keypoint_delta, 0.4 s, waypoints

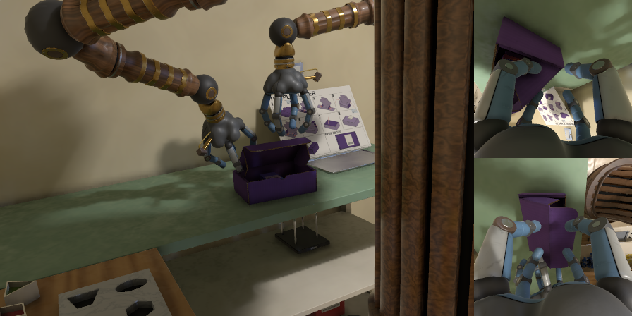R 136 233 1217, -1 100 4, -46 3 -89, 72, tips 0 -46 179, 46 0 179, 0 46 179, -45 0 179. L -33 322 1239, 24 84 50, -95 31 -6, 72, tips 0 46 179, 46 0 179, 0 -46 179, -46 0 179. Base. Camera 1299, -2 25 97, 100 9 0

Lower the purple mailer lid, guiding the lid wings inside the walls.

R505521484497494514496502515t500500500i500500500m501500500r500500500 L497499503504499501495502500i500497499m506503498r500500500 B500500500
